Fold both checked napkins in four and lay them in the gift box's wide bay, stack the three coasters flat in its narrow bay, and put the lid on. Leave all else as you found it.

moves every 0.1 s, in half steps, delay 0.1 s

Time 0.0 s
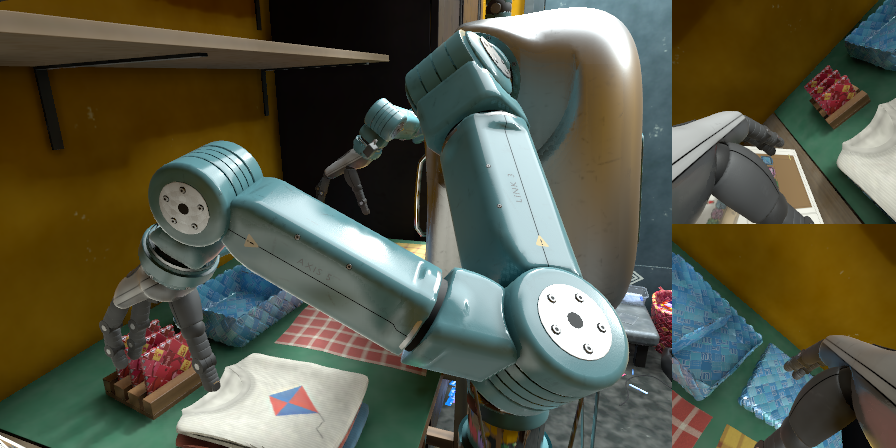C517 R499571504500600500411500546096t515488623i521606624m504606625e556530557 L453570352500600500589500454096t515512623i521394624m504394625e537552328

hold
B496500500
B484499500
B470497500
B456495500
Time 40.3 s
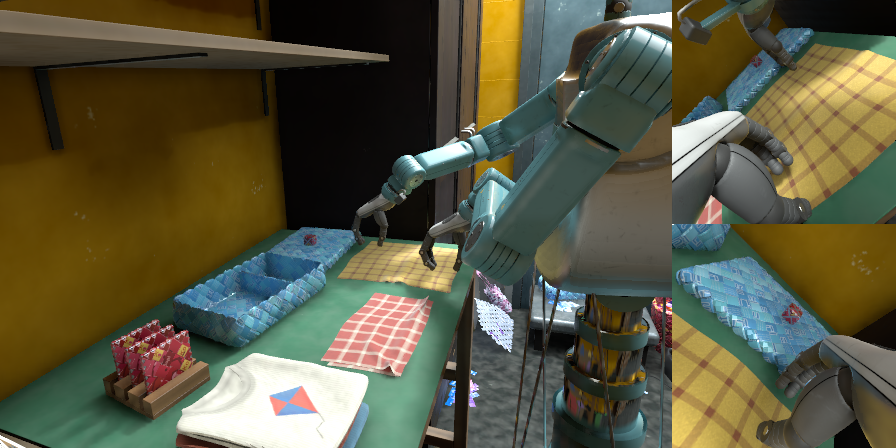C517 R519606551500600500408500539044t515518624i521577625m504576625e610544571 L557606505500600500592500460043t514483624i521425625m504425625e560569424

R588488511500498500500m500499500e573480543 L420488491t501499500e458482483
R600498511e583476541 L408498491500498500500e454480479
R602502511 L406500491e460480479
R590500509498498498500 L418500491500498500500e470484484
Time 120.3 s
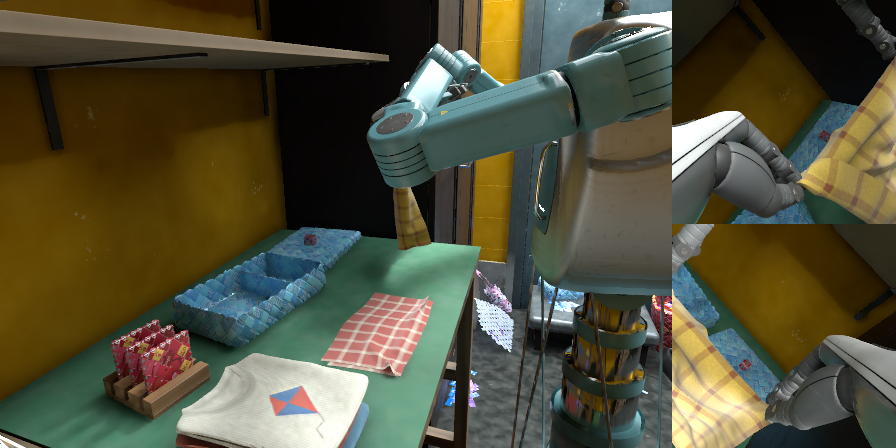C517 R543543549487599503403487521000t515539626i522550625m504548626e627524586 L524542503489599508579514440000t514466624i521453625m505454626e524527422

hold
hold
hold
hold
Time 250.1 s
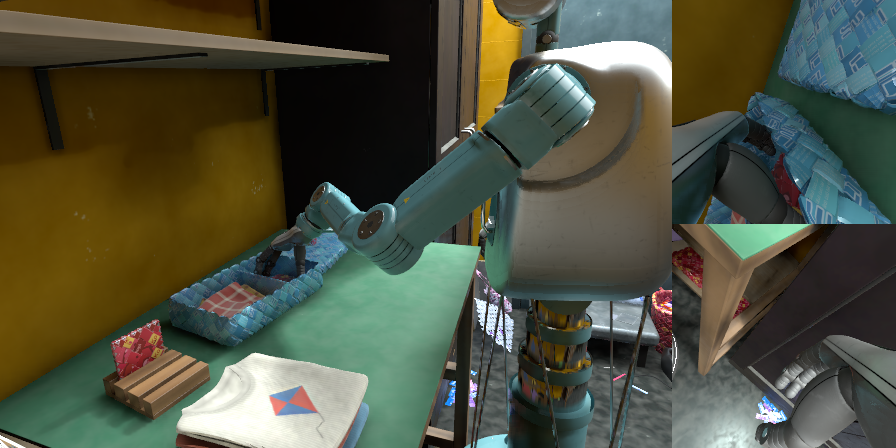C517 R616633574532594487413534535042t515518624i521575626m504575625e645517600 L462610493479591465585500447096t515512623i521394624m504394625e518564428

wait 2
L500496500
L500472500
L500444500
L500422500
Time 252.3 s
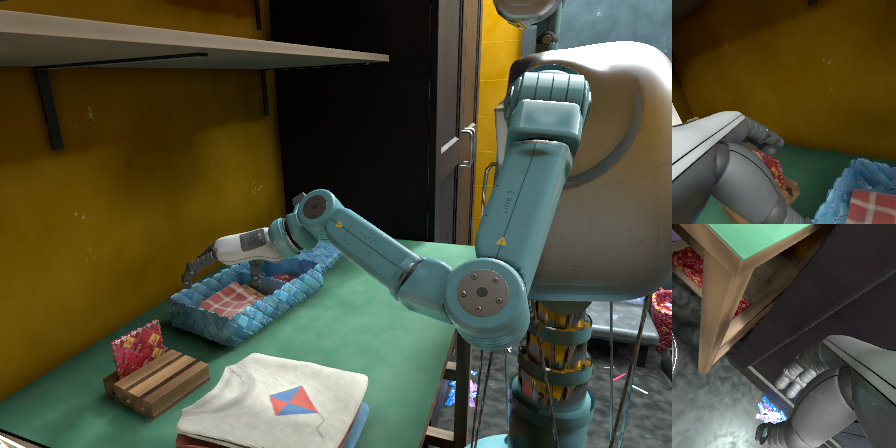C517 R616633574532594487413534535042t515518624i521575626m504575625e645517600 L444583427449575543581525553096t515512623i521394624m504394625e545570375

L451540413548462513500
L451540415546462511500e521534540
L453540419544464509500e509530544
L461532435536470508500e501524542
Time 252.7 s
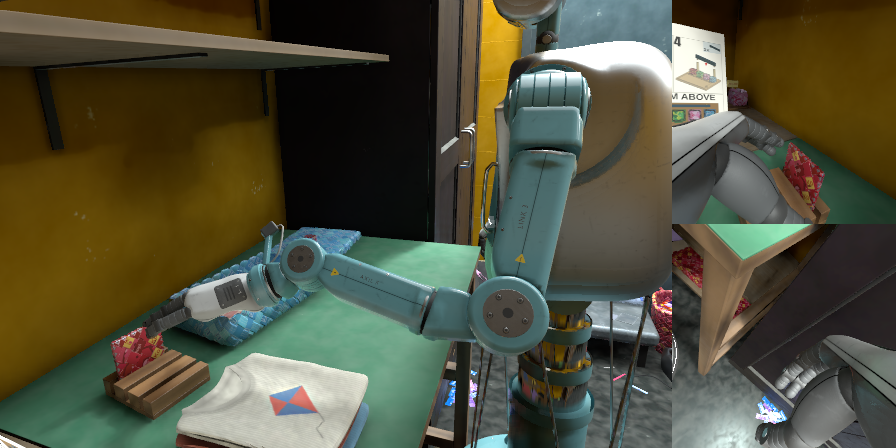C517 R616633574532594487413534535042t515518624i521575626m504575625e645517600 L433590409431554549562509578096t515512623i521394624m504394625e550577382

L473524456526478506500
L484512478514488504500
hold
L498500500500498500500
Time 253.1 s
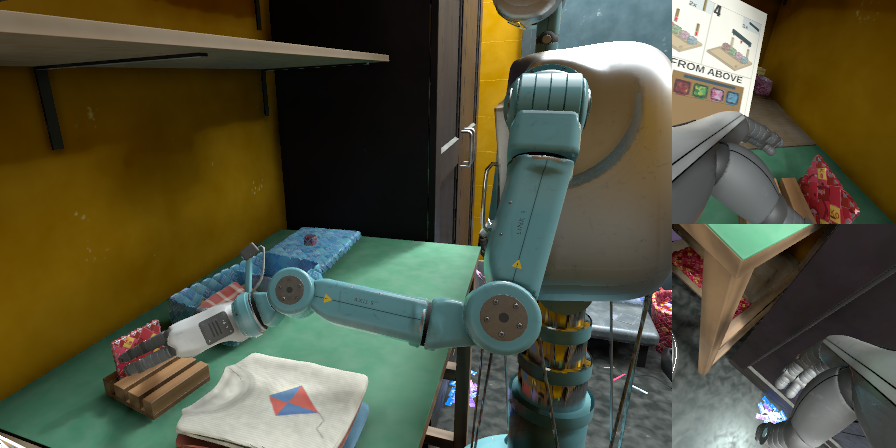C517 R616633574532594487413534535042t515518624i521575626m504575625e645517600 L429593402425545548554500584096t515512623i521394624m504394625e550579387

L500500502
hold
hold
hold
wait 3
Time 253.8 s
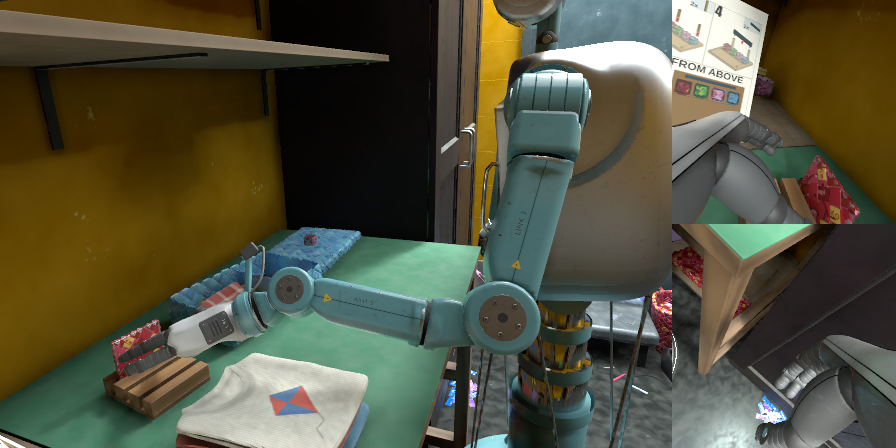C517 R616633574532594487413534535042t515518624i521575626m504575625e645517600 L429593403425546547553500585096t515512623i521394624m504394625e550579387

L488510508
L474520518
L468526522
L466526522
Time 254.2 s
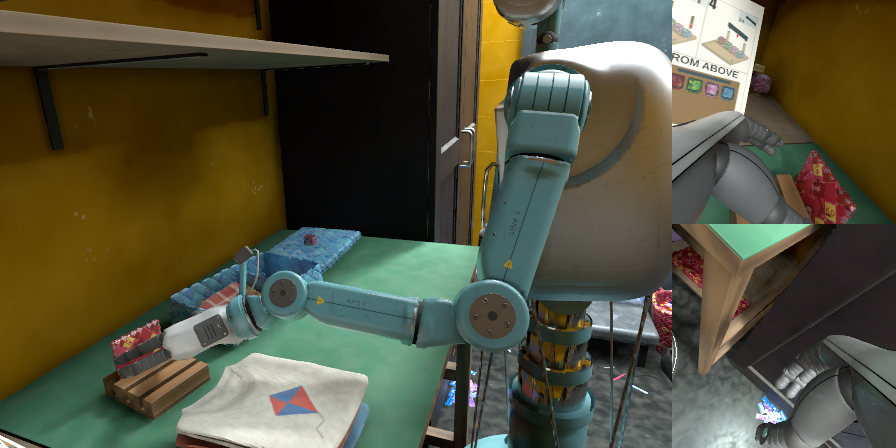C517 R616633574532594487413534535042t515518624i521575626m504575625e645517600 L425596405425546547553500585096t515512623i521394624m504394625e546580392

L468528522
L468526522
L470524522
L472520518
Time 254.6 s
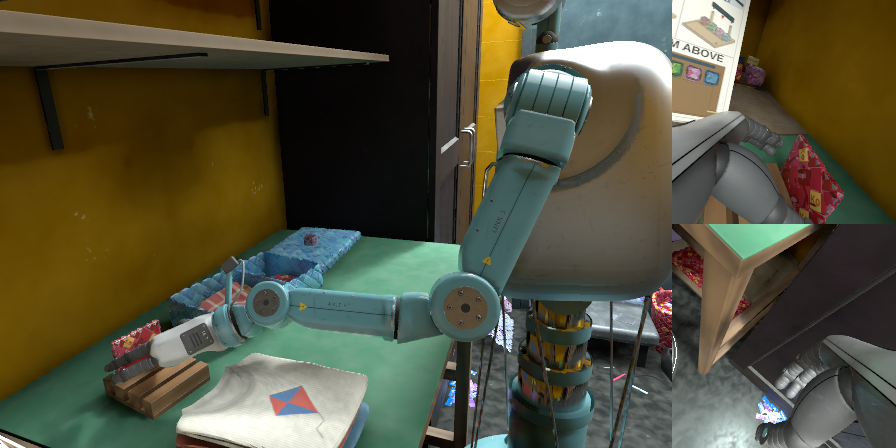C517 R616633574532594487413534535042t515518624i521575626m504575625e645517600 L418602410425546547553500585096t515512623i521394624m504394625e539579399

L484514510
hold
L500500500
hold
Lt500493502i500503501m500502500
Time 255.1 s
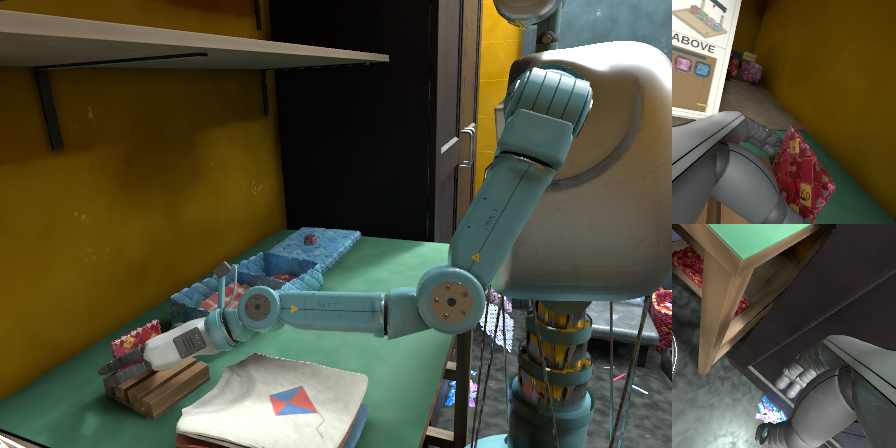C517 R616633574532594487413534535042t515518624i521575626m504575625e645517600 L416604411425546547553500585096t515512623i521394624m504394625e537579402

Lt500491501i500505501m500505500
hold
Lt500495500i500506500m500505500
Lt500495500i500505500m500505500
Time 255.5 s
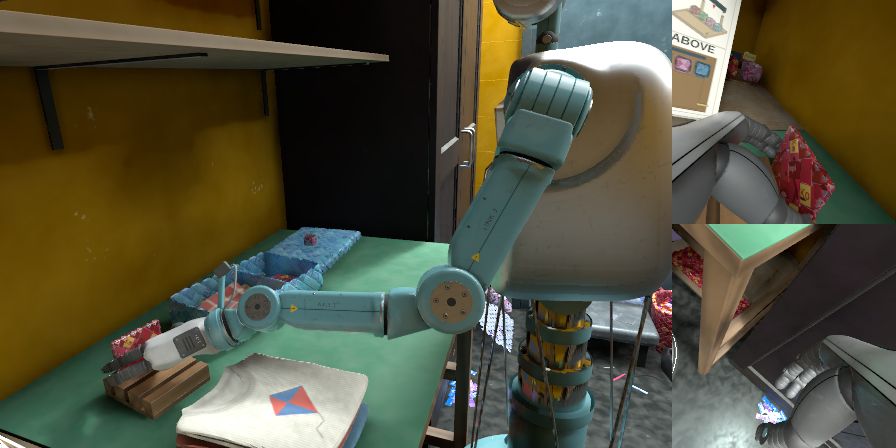C517 R616633574532594487413534535042t515518624i521575626m504575625e645517600 L416604411425546547553500585088t515503624i521400625m504399625e537579402

Lt500495500i500505500m500505500
Lt500499500i500501500m500505500
Lt500501500m499500500
Lt500494501i500504501m500501500
Lt500487501i500508501m500502500
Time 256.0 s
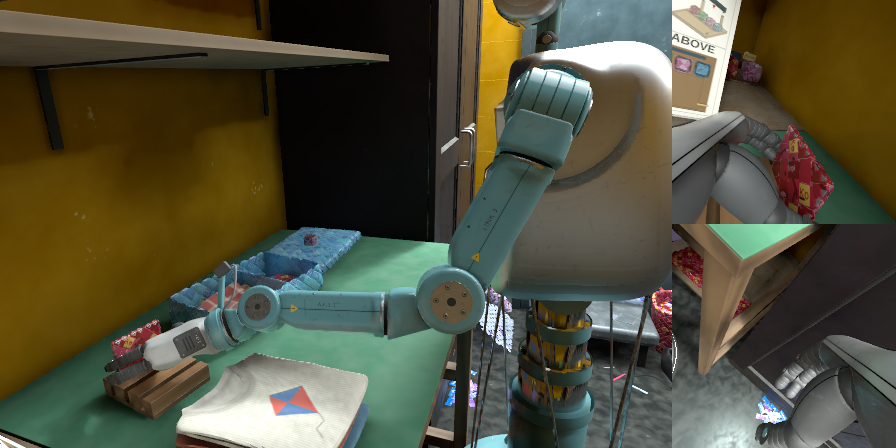C517 R616633574532594487413534535042t515518624i521575626m504575625e645517600 L416604411425546547553500585084t515502624i521403625m504403625e537579402

L500496500t501483501i500510501m500504500
L500474500m500505500
L504448498i500510501m500505500e502494472
L516432490e511494458
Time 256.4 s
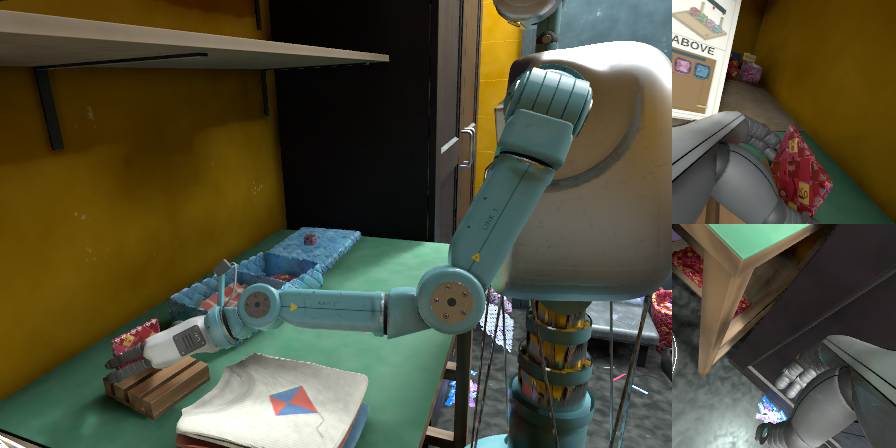C517 R616633574532594487413534535042t515518624i521575626m504575625e645517600 L416600411424546547553500585079t515498625i521405625m504404625e537578399

L530430484e521494448
L546436497490508498500e527492442
L556444521476520496500
L555458553464530492500
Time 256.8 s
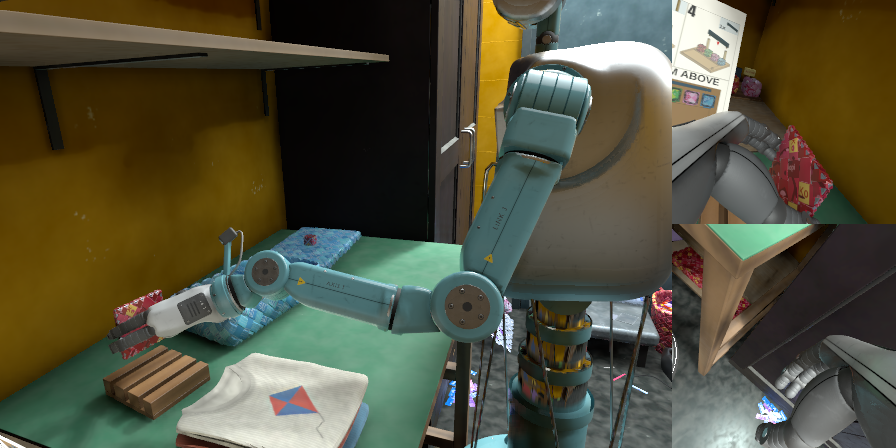C517 R616633574532594487413534535042t515518624i521575626m504575625e645517600 L423586410427549547556504583079t515498625i521405625m504404625e543576388

L551472577456534489500
L549478587452538489500
L549478589450538489500e472468472
L549476589450538489500
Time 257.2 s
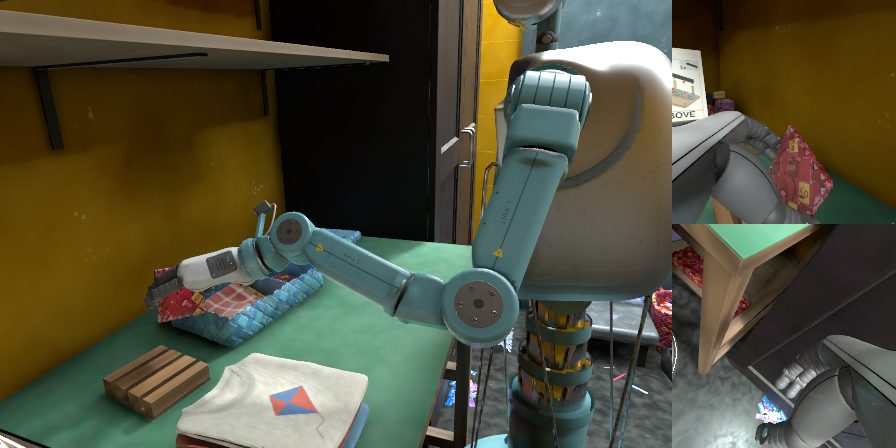C517 R616633574532594487413534535042t515518624i521575626m504575625e645517600 L435581426443569545575522562079t515498625i521405625m504404625e540571381

L549478589452538489500
L545484591452540487500
L543490591452538487500
L539502593452538489500
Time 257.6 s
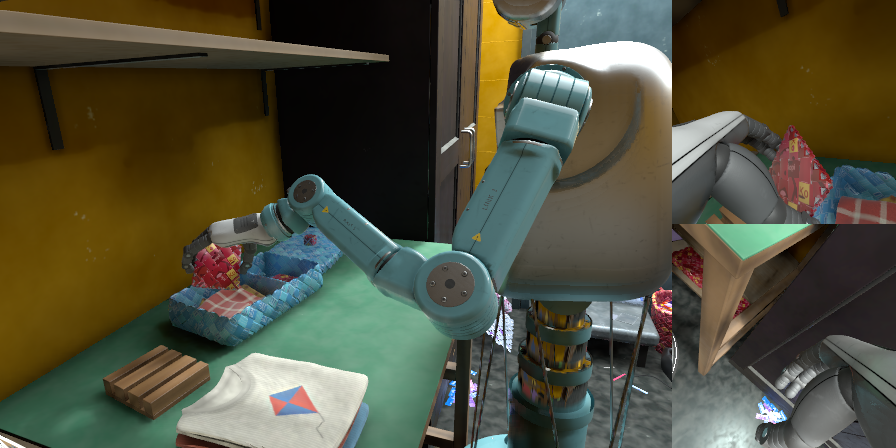C517 R616633574532594487413534535042t515518624i521575626m504575625e645517600 L445577444460586530590532529079t515498625i521405625m504404625e530566384

L535512596452538489500
L529522598452538487500e449486569
L529528598452538487500e453484577
L529530598452538489500e459486583
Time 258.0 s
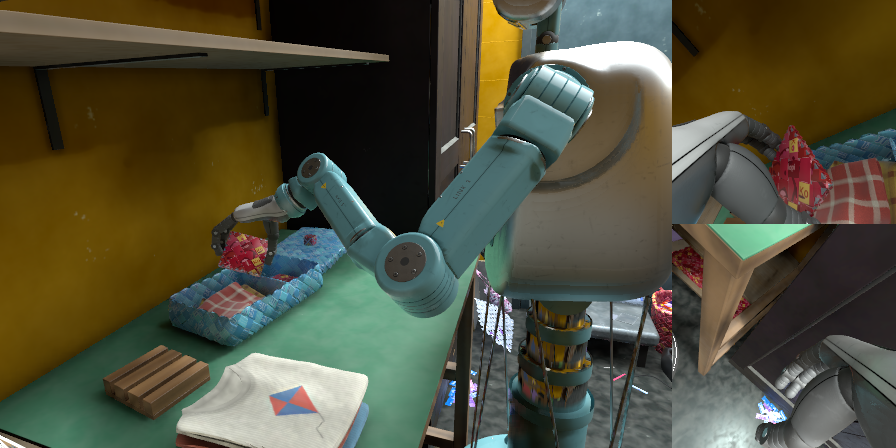C517 R616633574532594487413534535042t515518624i521575626m504575625e645517600 L453581464473596506596528492079t515498625i521405625m504404625e520564398

L529530598452536489500e465486592
L529530596452536489500
L527530594456536489500
L523526578464530492500
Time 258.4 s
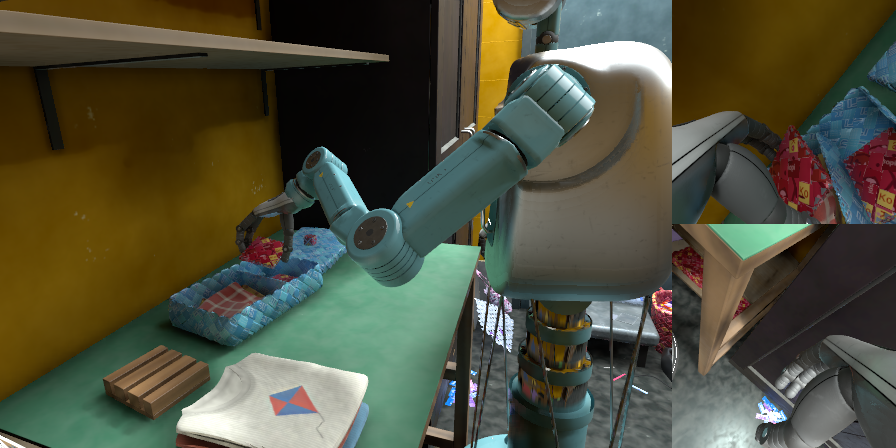C517 R616633574532594487413534535042t515518624i521575626m504575625e645517600 L459588483478595478591511460079t515498625i521405625m504404625e513560419

L517518556472522494500
L510510530486512498500
hold
hold
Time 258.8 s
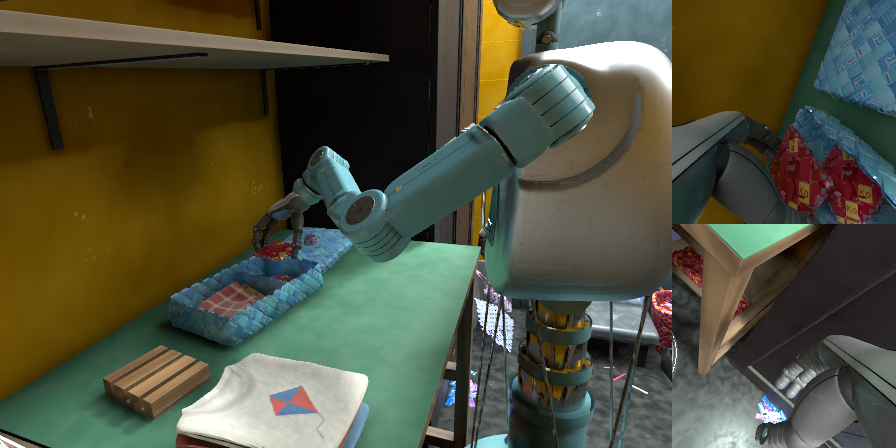C517 R616633574532594487413534535042t515518624i521575626m504575625e645517600 L462591493478591465585500447079t515498625i521405625m504404625e513558427

hold
L500528500
L500556500
L500566500
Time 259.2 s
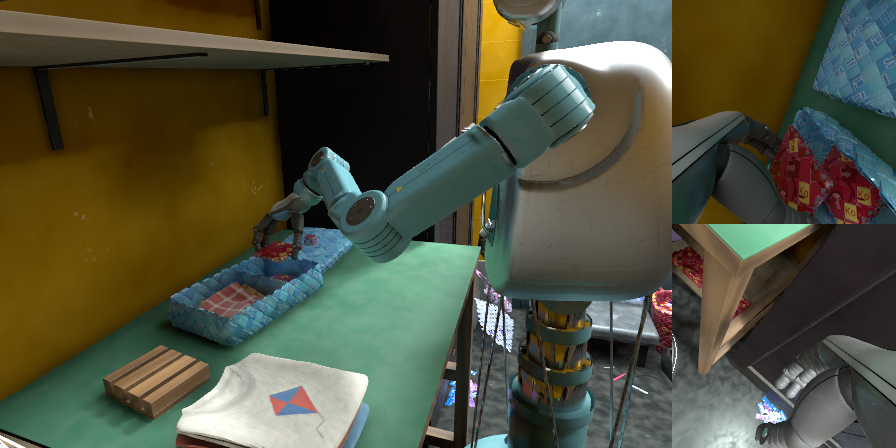C517 R616633574532594487413534535042t515518624i521575626m504575625e645517600 L462595493478591466585500447079t515498625i521405625m504404625e514561427

L502560500
L502548500
L502536500
L500518500
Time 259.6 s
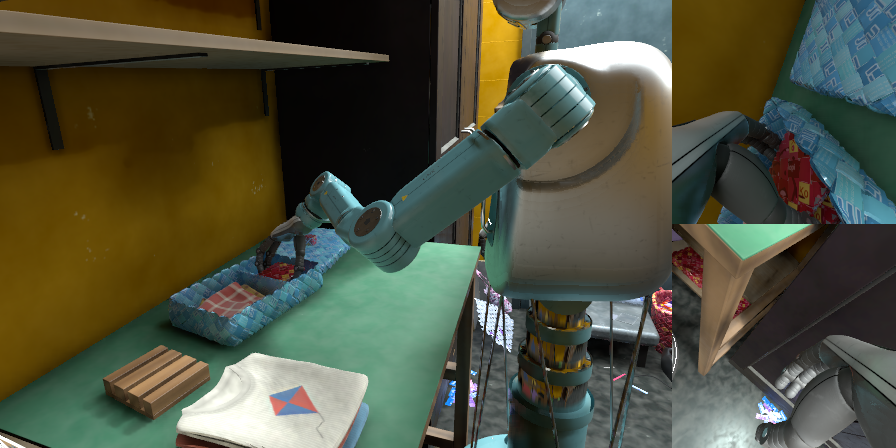C517 R616633574532594487413534535042t515518624i521575626m504575625e645517600 L462606493478591466585500447079t515498625i521405625m504404625e517564427

L500508500
hold
hold
L500500500t500490501i499507501m500503501
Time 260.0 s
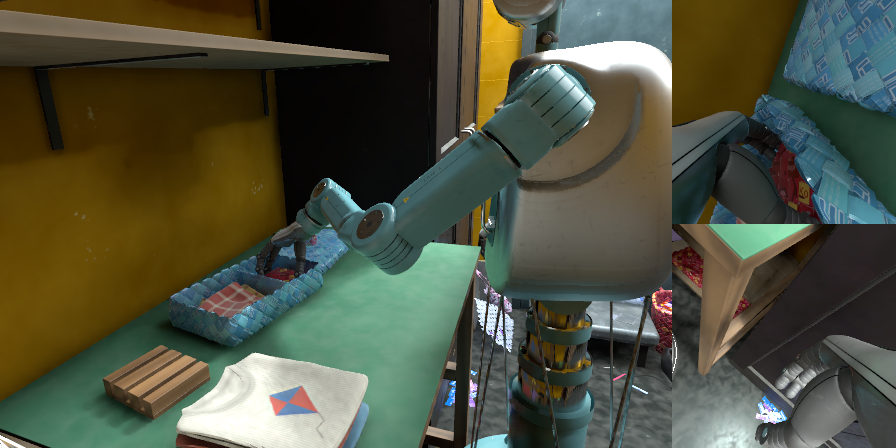C517 R616633574532594487413534535042t515518624i521575626m504575625e645517600 L462608493478591466585500447079t515498625i521405625m504404625e517564427

Lt500497500i500502500m500501500
Lt500501500i500499500m500499500
Lt500501500i500499500m500499500
Lt500501500i500498500m500498500
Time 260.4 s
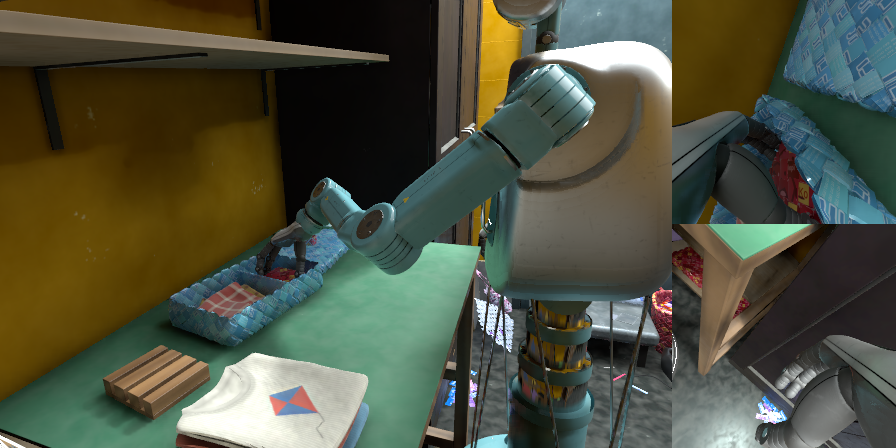C517 R616633574532594487413534535042t515518624i521575626m504575625e645517600 L462608493478591466585500447082t515501624i521403625m504403625e517564427

Lt500502500i500498500m500497500
Lt501506500i500495500m500494500
Lt501512498i500493499m500492500
Lt501513497i500494499
